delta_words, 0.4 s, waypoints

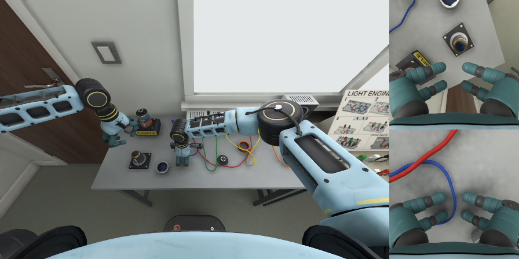R -52 601 294, 0 100 0, -4 0 -100, 22, tips 19 -19 108, 19 19 108, -19 19 108, -19 -19 108. L -278 442 298, 1 100 0, -55 0 -84, 23, tips 19 20 109, 19 -20 109, -19 -20 109, -19 19 109. Base. Head 0 52. Camera 593, 0 79 62, 100 0 0

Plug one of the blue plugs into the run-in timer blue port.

R down 7 near 1 tipaway 0 close 7t499504501i500496501m500496502r500504502 L down 1 away 1 tipaway 0 close 1t500500500i500500500m500499500r500500500 B500500500 E499500
